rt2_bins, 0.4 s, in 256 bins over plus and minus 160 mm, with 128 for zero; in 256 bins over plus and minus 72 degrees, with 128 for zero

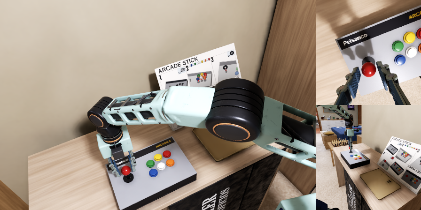R 354 566 121, 0 0 -100, 15 -99 1, 43. Base. Camera -114 461 817, 74 -6 -67, -17 -98 -10

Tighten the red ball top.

0 128 128 128 128 129 213 175 128 128 128
